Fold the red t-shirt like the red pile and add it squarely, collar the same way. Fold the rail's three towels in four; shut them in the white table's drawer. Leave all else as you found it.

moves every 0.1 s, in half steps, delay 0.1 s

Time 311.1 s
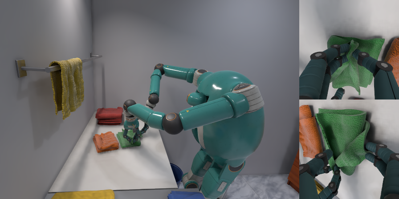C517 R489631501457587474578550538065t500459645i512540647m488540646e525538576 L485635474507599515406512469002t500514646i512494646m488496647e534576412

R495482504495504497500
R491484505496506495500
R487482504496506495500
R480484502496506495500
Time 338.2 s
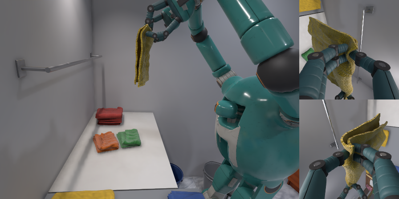C517 R504487431428565474567574498000t500494643i512510645m488512646e574476510 L502487387423562514438422502000t500508644i512491645m488492645e577508340

R520534529501512497500 L506534530499508498500
R520534529501512497500 L506536532499508498500
R520536529503512497500 L506536532499508496500
R523538530503512497500 L506538532499510496500
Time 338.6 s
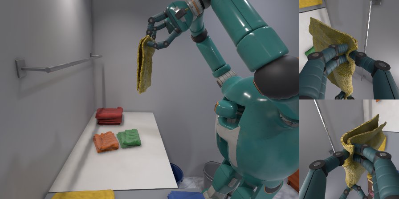C517 R508495438427566481568573493000t500494643i512510645m488512646e575476516 L504495394424563518437423506000t500508644i512491645m488492645e575512339

R525540530503514495500e512496517 L505540534497510497500
R525542532503516495500e516494516 L505544534497510497500
R525544532503516495500 L504546537497512497500
R523548532500518494500 L502550537498514494500
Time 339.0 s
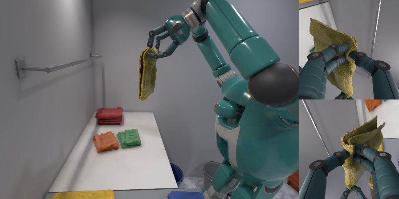C517 R513504445428568491569571487000t500494643i512510645m488512646e578475520 L505504402427565522436424512000t500508643i512491645m488492645e573516340

R523550532500520494500 L498548539497516497500
R523552532500520494500 L496552539496516495500
R524554528499522492500 L494554540494518496500
R524556528499524490500 L490556539494520496500
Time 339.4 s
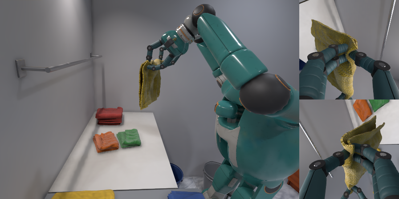C517 R519515452430572501569568476000t500494643i512510645m488512646e578476524 L504516411433568529435427522000t500508643i512490645m488492645e570522341

R523556524497526491500e501498496 L487556542494522494500
R523556524494528489500 L483556544492524494500
R526556521492530490500 L483556545490526495500
R525558519492532488500 L483558545490526495500
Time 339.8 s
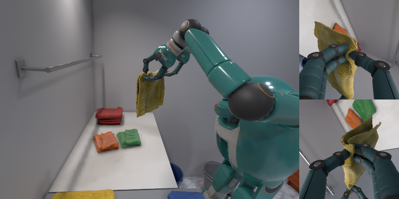C517 R524528458437577512568562460000t500495643i512510645m488512646e578476523 L501528420441573535437431537000t500507643i512490645m488492645e566528345

R522558516492534488500m500483492 L482558546490528495500
R521558512491534490500e489502485 L481558544488530496500
R520560508491534490500e488502483 L483558544489528497500
R519560506491532490500e484506484 L487558542489528497500
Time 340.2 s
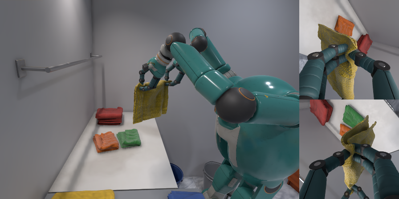C517 R529541461448583521559553439000t500495643i512510645m488512646e575477521 L498541430452578540445438556000t500507643i512490645m488492645e562533352

R516562505491530490500e479512482 L489564542489528497500
R514560504492530494500 L488558540489526499500
R514562504494528494500 L491562537489522499500m500514493
R513560502494526494500 L492560534489522499500
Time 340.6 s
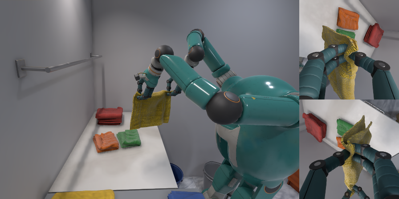C517 R533555463459587527546545424000t500495643i512510645m488512646e571479517 L495555439462582542457444571000t500507643i512490645m488492645e559538360

R512558498492524496500 L494560532491522499500
R510558499492522496500 L495558529491520499500
R508556499494520496500e480514479 L496554527492518501500
R508554497495520497500 L496552527492518501500
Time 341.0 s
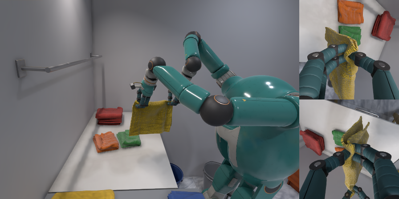C517 R535568463467590529533540414000t500495643i512510645m488512646e566483513 L494568446470586541469450581000t500507643i512490645m488492645e557542367

R507550496495518497500 L497552522492516501500
R505546496495518497500 L497546522494516502500
R505546496495516497500 L499548522494516500500
R505546496495516497500 L498546520494514500500
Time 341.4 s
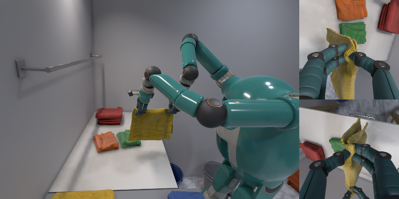C517 R537579462473591530521536409000t500495643i512510645m488512646e561487508 L493579452475588540480454587000t500507643i512490645m488492645e556547372

R503544497496516499500 L499544517494514500500
R501540497496514499500 L499540515494512500500
R501524497 L499522509496508501500
R501508497
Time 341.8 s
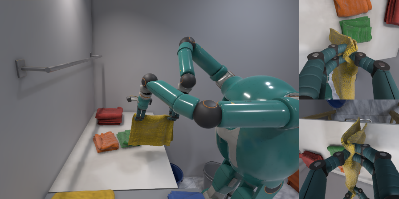C517 R538589461477593530512533406000t500495643i512510645m488512646e557492505 L493589455479590538488459590000t500506643i512490645m488492645e555550378

Re504496492 L500500500
hold
hold
hold
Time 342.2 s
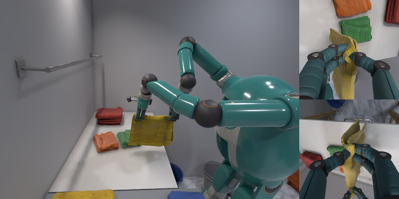C517 R538589461477593530512533406000t500495643i512510645m488512646e557492504 L493589455478590538489459590000t500506643i512490645m488492645e556550379

hold
R498498501
hold
R498500501
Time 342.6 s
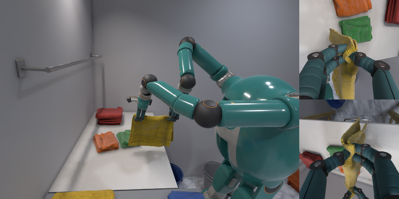C517 R538589461477593530512533406000t500495643i512510645m488512646e557492504 L493589455478590538489459590000t500506643i512490645m488492645e556550379

hold
hold
hold
hold
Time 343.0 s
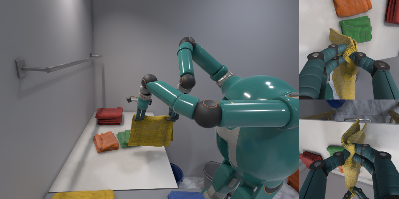C517 R537589461477593530512533406000t500495643i512510645m488512646e557492504 L493589455478590538489459590000t500506643i512490645m488492645e556550379

hold
hold
R506510498 L505512496
R513522494 L512522492
R514528491 L513528489
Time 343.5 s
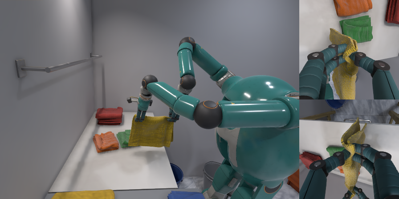C517 R538591461477593530512533406000t500495643i512510645m488512646e557492504 L494591455478590538489459590000t500506643i512490645m488492645e556550378

R511526488 L511526490502500499500
R508528487502500499500 L508528487
R507528483 L504528482
R505528477 L503528478
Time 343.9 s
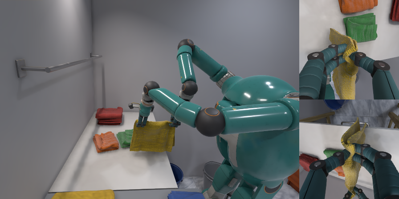C517 R541597458478593531512534407000t500495643i512510645m488512646e554495499 L496597452479590539489458590000t500506643i512490645m488492645e557555373

R503528472 L504530473
R504532469501500502500 L504532467502500499500
R503532465e494522449 L503532465
R505534463502500499500e496524449 L505534463
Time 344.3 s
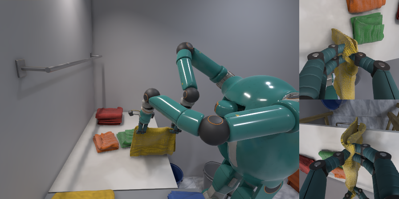C517 R542603452477592531512534407000t500495643i512510645m488512646e552500491 L497603446479589540489457590000t500506643i512490645m488492645e558559368

R505536463 L506538460e515530468
R504540461 L504538461502500499500
R506544462500500500500 L505546463
R504540461501500502500 L502540461503500501500
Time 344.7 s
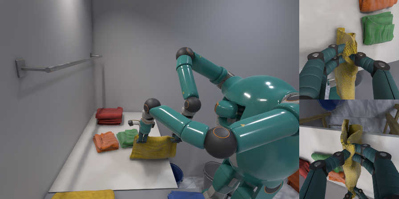C517 R543612443478592532512535407000t500495643i512510645m488512646e550507480 L498612437479589540488457589000t500506643i512490645m488492645e561565360

R506542460 L506542460
R506542460 L506542460
R506540460502500499500 L504540461
R503538459e510536453 L503538459502500499500
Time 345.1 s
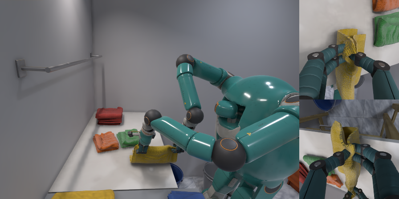C517 R544621434477592533512536407000t500495643i512510645m488512646e550516471 L499621429479589541489456589000t500506643i512490645m488492645e565571354

R504536461501500502500e513534456 L506536460
R506532460 L506532460
R506530462500500500500 L505532463
R505528465 L503530463502502499500
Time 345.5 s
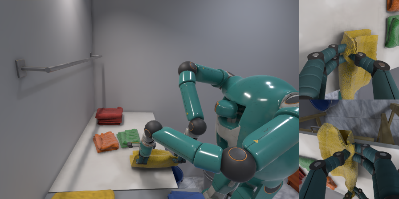C517 R545629425477591534511537408000t500495643i512510645m488512646e552524461 L500629420479588542489455589000t500506643i512491645m488492645e570574348

R503524465 L503524465
R504520467 L504518467
R504518469503500501500 L504516469
R504514469 L503514472
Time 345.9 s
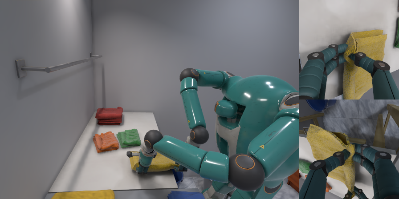C517 R546634418477591534511538408000t500495643i512510645m488512646e554532455 L501634412479588543489454588000t500507643i512491645m488492645e573577344

R505514471 L503514472502500499500
R503512472 L503512472
R502510474 L503512476
R501506485 L501506485
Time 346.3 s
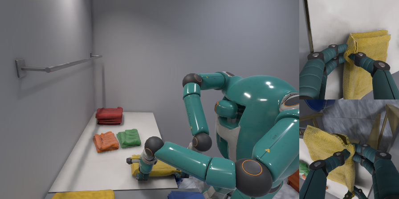C517 R547637412477591535511538408000t500495643i512510645m488512646e558537450 L502637406479588544489453588000t500507643i512491645m488492645e576578340

hold
hold
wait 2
Rt500513493i500488495m500486494 Lt500487493i500512495m500511495
R500498500502500499500t500497499i500502499m500500498 Lt500503499i500498499m500497499
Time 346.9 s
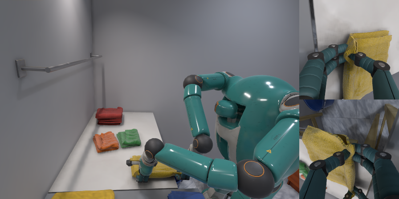C517 R547638411477591535511538408000t500495643i512510645m488512646e558539449 L502637405479588544489454588000t500507643i512491645m488492645e577578339

Rt500478502i500517501m500516500 Lt500521502i500482501m500481501
Rt500472503i500522501m500521501 Lt500527502i500477501m500476501
Rt500474502i500520501m500521501 Lt500524502i500478501m500478501
Rt500487500i500511500m500511500 Lt500512501i500489500m500489500
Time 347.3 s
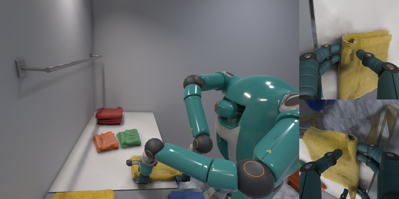C517 R547637411477591536511539409036t500473645i512527647m488526646e559539449 L502637405479588544489454588036t500527645i512474646m488474646e577578340

Rt500496500i500504500m500504500 Li500496500m500496500
hold
hold
Re503492495
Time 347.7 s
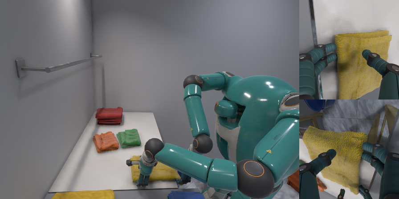C517 R547637411477591536511539409051t500466645i512533647m488534646e559539449 L502637405479588544489454588051t500535645i512467646m488467646e577578340

Lt500499500
L500498500
hold
R500498500
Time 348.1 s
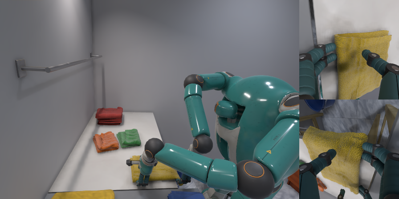C517 R547637411477591536511539409051t500466645i512533647m488533647e559538448 L502637405479588544489454588050t500534645i512467646m488467646e577578339

hold
L502500499
R499490498497500499500 L501490497
R501474496492500496500 L500474494495500497500
R500466494490502495500 L500464494491500497500
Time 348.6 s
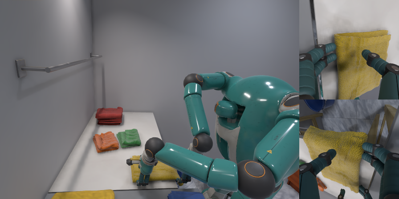C517 R547635410478591534512538408051t500466645i512533647m488533647e559537449 L502636404480588543489454588050t500534645i512467646m488467646e577578339

R499466496490502495500 L501466496491502497500
R499468498492500496500 L501470496492500496500
R499472503497498497500 L501470497495498497500
R501474510499494498500 L504472499497494497500
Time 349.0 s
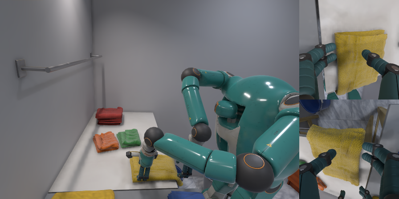C517 R547628409481594528513531406051t500466645i512533647m488533647e556531453 L502628403482591537488460591050t500534645i512467646m488467646e574572339

R500472519499488498500 L506474500499488496500
R498472526499480498500 L510472499499482496500
R498474532499476498500e492458532 L514472498499478496500
R498474539500472500500 L518474496500472494500
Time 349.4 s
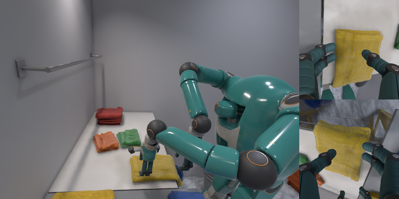C517 R547622414479594525524530408051t500466645i512533647m488533647e554525458 L504622403480592534477462590050t500534645i512467646m488467646e574569337

R495474544500466500500 L525476498502468493500
R494480546499464498500 L527480499503466495500
R494486544499464498500 L530486501503466495500
R495492542500464500500 L530492503501466496500
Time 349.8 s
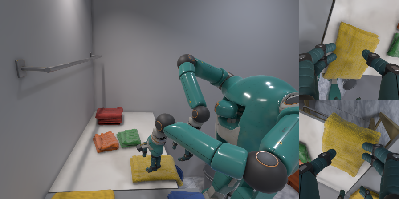C517 R546617423473595518547529417051t500466645i512533647m488533647e551516468 L509617402476592530455462581050t500534645i512467646m488467646e576567333

R495496537500466500500 L531496504503468495500
R497500535503468501500 L532500506503468497500
R495502535503468503500e500482525 L534502508504468499500
R496502533503466503500 L537502509504468499500
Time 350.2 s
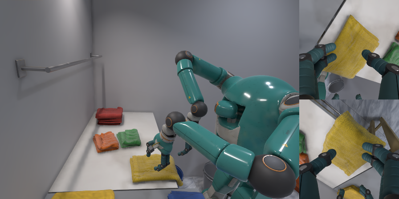C517 R544617431468594511566531432051t500466645i512533647m488533647e549512477 L516616403472592526435462566050t500534645i512467646m488467646e579567330

R498502532503466503500 L537500511506470500500
R499502530502468506500 L538502513506470500500
R499502528503468508500 L540502512504468501500
R500502525503468508500 L540502512505470503500
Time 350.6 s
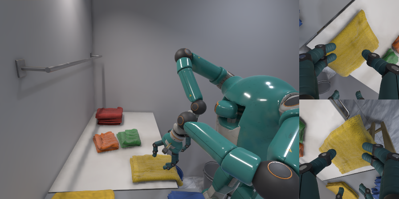C517 R544617438463593504580535451051t500466645i512533647m488533647e549508483 L524617406466591522422459547050t500534645i512467646m488467646e582570329

R501502521502470506500 L540504512503470503500
R502504518502472506500 L540504512503472501500
R503504516503472508500 L538504513503472501500
R504506513503472508500 L537508511501474504500
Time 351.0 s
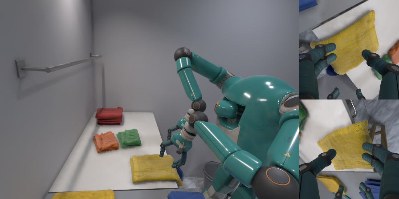C517 R544618442458591496587540472051t500466645i512533647m488533647e549507487 L533617408460590516414457528050t500534645i512467646m488467646e583575329

R505510509502474506500 L537512511501476504500
R506516506502478506500 L535516511501476504500
R506520506500480506500 L533520512500478506500
R508524506500480506500 L533524510500480506500
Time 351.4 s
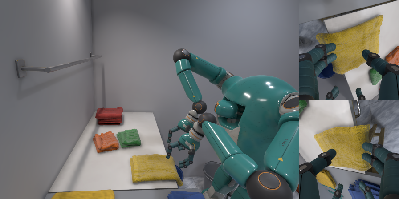C517 R545620444454588489589545489051t500466645i512533647m488533647e548509489 L541620411454589509412454511050t500534645i512467646m488467646e584581333

R508524506501480508500 L531524511499480504500e501528523
R509526503503482508500 L531524511499480504500e492514521
R509526503502484506500 L528524510500482506500e488506521
R509526503500484506500 L526526508497484505500e486504521
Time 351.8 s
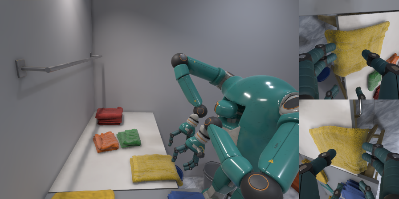C517 R547626445452586483587549502051t500466645i512533647m488533647e546515489 L548625413450586502414450498050t500534645i512467646m488467646e584587338

R509524501500484506500 L526526508497484505500e483502525
R508518499499488504500 L520518508499488504500e485500520
R504510501 L511510503
hold
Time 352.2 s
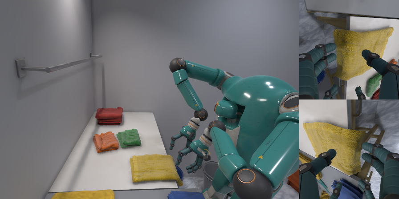C517 R548630445450584478584553511051t500466645i512533647m488533647e544521487 L553630414447584496416447489050t500534645i512467646m488467646e580587342

hold
hold
R498500501 L497500499
R494500500 L493500498 B497500500
R487500498 L487500500 B494500500
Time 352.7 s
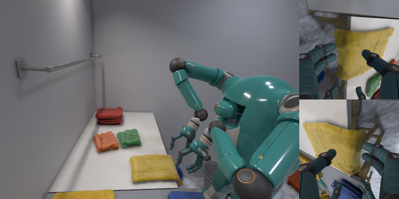C517 R548630445450584478584553510051t500466645i512533647m488533647e544522488 L553630414447585496416447490050t500534645i512467646m488467646e580587342

R484500497 L485500499 B492500500
R482500497 L480498498 B489500500
R476500497e504488499 L474500498 B487500500
R474498498e504488499 L473500496 B486500500
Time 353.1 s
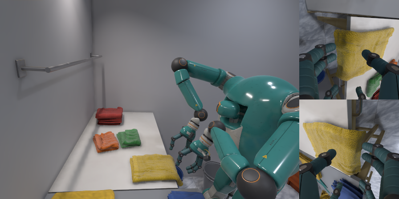C517 R548630445450584478584553510051t500466645i512533647m488533647e547521489 L552630414447585496416447489050t500534645i512467646m488467646e583586342

R473500496e501492504 L473500494 B486500500
R472500497e502494506 L473500496500498500500 B486500500
R472498497e502494506 L473498496 B487500500
R476500497e502496506 L477500499 B488500500
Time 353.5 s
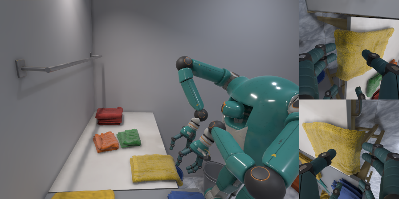C517 R548630445450584478584553511051t500466645i512533647m488533647e554518490 L552630414447585495416447489050t500534645i512467646m488467646e589584342

R480502498 L480502498 B490500500
R485500499 L485498499 B492500499
R489502499 L489502497 B494500499
hold
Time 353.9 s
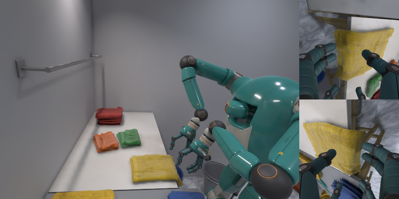C517 R549630445450584478584553510051t500466645i512533647m488533647e559518492 L553630414447585495416447489050t500534645i512467646m488467646e593583343

hold
L498500501
hold
hold
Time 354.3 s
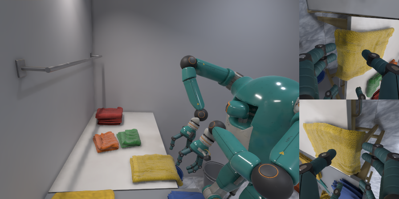C517 R548630445450584478584553510051t500466645i512533647m488533647e560517492 L553630414447585495416447489050t500534645i512467646m488467646e593583343

R501502497499500503500t500498500i500502500m500502500 L500502500499500503500t500502500i500498500m500498500
R500506494497502505500t500490500i500510500m500510500 L500506500497500505500t500510500i500490500m500490500
R500510494496502508500 L499510498498500507500
R501510491496502508500m500507500 L499510498499498509500
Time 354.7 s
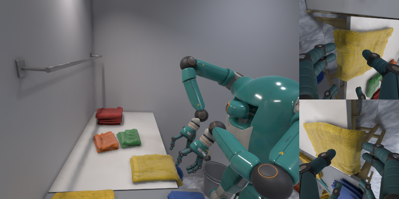C517 R548631445448583478583554509056t500463646i512536647m488536647e559519492 L552631415445584494417445490055t500537646i512464646m488464646e593583343

R501514491494502508500 L499514498497498509500e499504504
R499518492495502510500 L500518500495500510500e494498506
R499524496495502510500 L498522501495500510500e488490508
R499524496495502510500 L497524499497498511500e482480508
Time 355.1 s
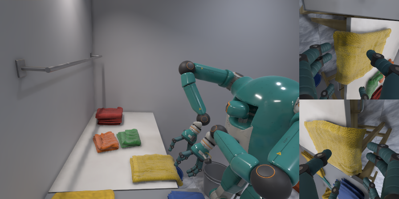C517 R548634443443578476580560506070t500456645i512543647m488543647e558526490 L552634414440579492421439491069t500544645i512457646m488457646e593584344

R499528496496502508500e494550506 L497528499499498509500e474468511
R499530496497502505500e493554517 L498530501499500504500e468458517
R496528501499500504500e496546512 L498528501499500504500e467456521
R498528501499500504500e498538501 L497528499e468462523
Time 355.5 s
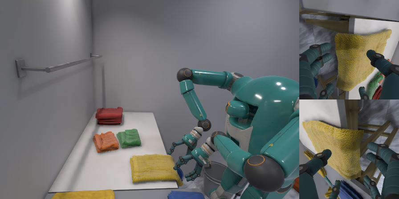C517 R548640442438574475576565503070t500456645i512543647m488543647e556536492 L551640414435575490426434491069t500544645i512457646m488457646e588578347

R497526499499500504500e499536503 L497526499501500502500e472468524
R498522501501500504500e499534509 L497522499499500503500e477472525
R492512501e501522515 L491512499e483476518
R485506501e499512517 L487504498500500500500e489480510
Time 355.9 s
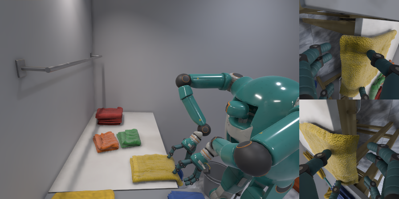C517 R547645442436572475574567503070t500456645i512543647m488543647e556544493 L551645414432573490428432491069t500544645i512457646m488457646e582571353

R480500498e500504513 L482500497e495486504
R480500496e500498506 L478500497500500500500e497492499
R475500496499500503500e501496502 L474500498e497492499
R474502498 L473500496501500502500
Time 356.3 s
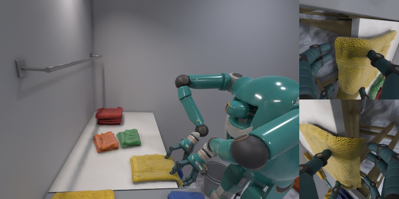C517 R543646442435572475574567503070t500456645i512543647m488543647e556545495 L547646413432573490428431491069t500544645i512457646m488457646e580567354

R474500498 L474500498
R476500497 L476500497
R480500496 L480500498
R485500499 L486500496
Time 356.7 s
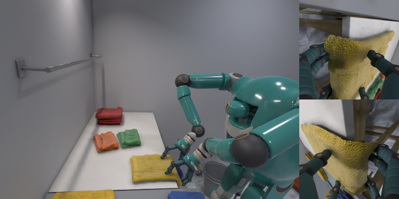C517 R538646441434571475573568503070t500456645i512543647m488543647e555545496 L541646413432572490428431491069t500544645i512457646m488457646e580566354

R491500499 L493500498
hold
L500500500
hold
R500500500t500496500i500504500m500504500 Lt500504500i500496500m500496500
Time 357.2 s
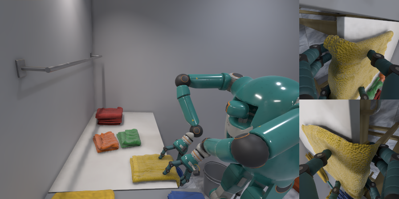C517 R535646441434571475573568503070t500456645i512543647m488543647e555544496 L539646412432572490428431491069t500544645i512457646m488457646e580566353

R498502501t500492500i500508500m500508500 L497504499t500508500i500492500m500492500
R496506499 L496506499t500508500
R492508501m500505500 L494508500
R490506501 L489506499
R489502499 L489502499
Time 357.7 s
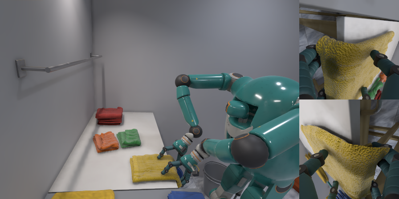C517 R534647441434571475573568503084t500449646i512550647m488550647e555545496 L538647412432572490428431491084t500551646i512450646m488450646e580566354

R489500497 L489500499
R487500498 L487500498
R487500500e499508511 L487500498
R489500499e499512517 L489500499
